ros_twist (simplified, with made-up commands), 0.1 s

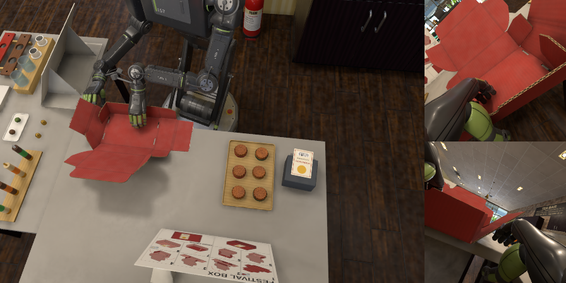R 449 -262 787, 70 39 -60, 62 7 78, 56, tips 16 11 124, 21 81 125, 4 83 125, -12 84 122, -28 86 109. L 416 -69 794, 4 -1 -100, -96 -28 -3, 75, tips 15 -2 124, 20 -93 125, 3 -91 123, -13 -86 122, -27 -85 111. Base. Camera 916 570 2011, -38 -21 -90, -40 91 -4

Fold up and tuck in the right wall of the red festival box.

right_twist: {linear: {x: 0.026, y: 0.057, z: 0.077}, angular: {x: 0.10, y: 0.86, z: 0.28}}
right_gripper: {position: 0.058}
right_thumb: {thumb_x: 0.000, thumb_y: 0.000, thumb_z: 0.000}
right_index: {index_x: 0.000, index_y: 0.000, index_z: 0.000}
right_middle: {middle_x: 0.000, middle_y: 0.000, middle_z: 0.000}
right_ring: {ring_x: 0.000, ring_y: 0.000, ring_z: 0.000}
right_little: {little_x: 0.000, little_y: 0.000, little_z: 0.000}
left_twist: {linear: {x: 0.000, y: 0.000, z: 0.000}, angular: {x: 0.00, y: 0.00, z: 0.00}}
left_gripper: {position: 0.070}
left_thumb: {thumb_x: 0.000, thumb_y: 0.000, thumb_z: 0.000}
left_index: {index_x: 0.000, index_y: 0.000, index_z: 0.000}
left_middle: {middle_x: 0.000, middle_y: 0.000, middle_z: 0.000}
left_ring: {ring_x: 0.000, ring_y: 0.000, ring_z: 0.000}
left_little: {little_x: 0.000, little_y: 0.000, little_z: 0.000}
cmd_vel: {linear: {x: 0.000, y: 0.000}, angular: {z: 0.00}}
